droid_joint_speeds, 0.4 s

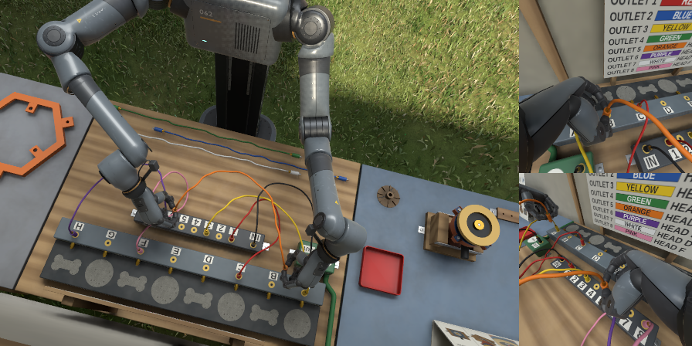R joints 66 57 -75 99 91 -36 44, 603 -37 138, -33 49 -81, 92 34 -17, 1, tips 16 33 107, 25 57 109, 6 45 63, -14 43 56. L joints 38 19 17 73 39 -85 13, 691 304 153, -9 -57 -82, -99 -7 15, 1, tips 17 -33 107, 25 -57 109, 6 -45 63, -14 -42 56. Torso joints 725. Base. Camera 877 175 1236, -38 0 -92, -22 97 9

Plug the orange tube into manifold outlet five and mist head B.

[-0.18, -0.39, 0.13, -0.63, 0.59, 0.01, -0.79, 1.00, 0.000, 0.000, 0.000, 0.000, 0.000, 0.000, 0.000, 0.000, 0.000, 0.000, 0.000, 0.000, 0.29, 0.04, 0.00, -0.83, 0.20, 0.38, -0.29, 1.00, 0.000, 0.000, 0.000, 0.000, 0.000, 0.000, 0.000, 0.000, 0.000, 0.000, 0.000, 0.000, -0.008, 0.000, 0.000, 0.000]
